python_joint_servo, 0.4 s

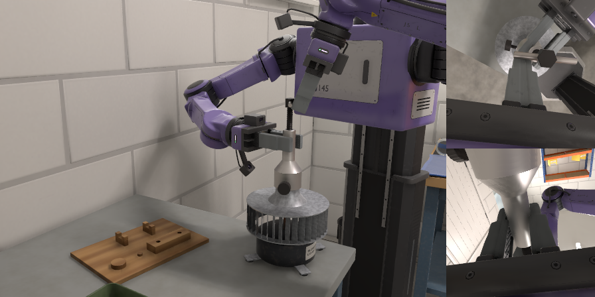R joints 57 39 101 105 150 37 73, 423 90 249, -11 99 1, -99 -11 1, 24. L joints 89 54 112 124 61 108 -15, 431 115 328, 21 -27 -94, -79 -61 0, 0. Torso joints 753. Camera 1036 624 440, -61 -75 -24, -77 63 0
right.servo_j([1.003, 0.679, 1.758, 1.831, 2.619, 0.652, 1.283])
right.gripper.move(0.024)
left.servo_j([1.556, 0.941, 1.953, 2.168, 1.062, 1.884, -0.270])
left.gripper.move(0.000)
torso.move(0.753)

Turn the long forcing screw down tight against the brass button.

right.servo_j([1.003, 0.678, 1.759, 1.828, 2.618, 0.653, 1.280])
right.gripper.move(0.015)
left.servo_j([1.563, 0.902, 1.938, 2.126, 1.049, 1.881, -0.273])
